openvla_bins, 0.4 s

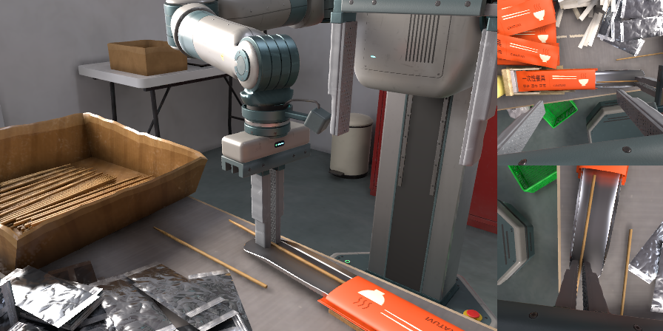R 29 107 688, 2 94 34, -76 24 -60, 9. L 153 -31 461, 0 93 36, -74 -24 63, 128. Camera 366, 0 -93 -36

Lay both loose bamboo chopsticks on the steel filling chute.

126 117 124 128 128 128 60 128 128 128 128 128 128 255
